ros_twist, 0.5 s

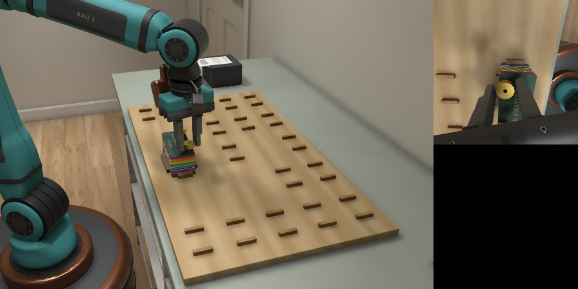R 509 -72 91, 0 0 -100, -78 -63 0, 31. Camera 665 -916 565, -9 87 -49, 99 11 0

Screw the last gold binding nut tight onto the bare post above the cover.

twist: {linear: {x: -0.002, y: 0.000, z: 0.002}, angular: {x: 0.00, y: 0.00, z: 0.02}}
gripper: {position: 0.011}
